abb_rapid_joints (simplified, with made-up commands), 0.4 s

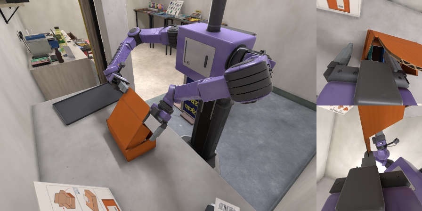R joints 78 64 78 102 21 -62 39, 471 -109 1030, -1 100 -2, -74 -2 -67, 2. L joints 110 28 48 129 -122 -87 152, 482 96 933, 75 3 -66, 8 -100 5, 94. Torso joints 782. Base. Camera 694 530 1465, -42 -66 -63, -84 54 0
T_ROB_R: MoveAbsJ [77.9,64.3,78.2,102.1,21.5,-61.9,39.1], v10, fine, tool0;
T_ROB_R: g_MoveTo 1.6;
T_ROB_L: MoveAbsJ [109.8,27.9,48.2,129.2,-122.0,-87.1,152.3], v10, fine, tool0;
T_ROB_L: g_MoveTo 93.6;
Set_torso [781.5];
Set_base [0.0,0.0,0.0];

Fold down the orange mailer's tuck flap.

T_ROB_R: MoveAbsJ [78.2,64.2,78.1,102.2,21.0,-61.8,39.5], v10, fine, tool0;
T_ROB_R: g_MoveTo 0.0;
T_ROB_L: MoveAbsJ [111.7,28.7,48.8,132.7,-119.7,-89.4,153.7], v40, fine, tool0;
Set_base [-0.1,0.0,0.0];
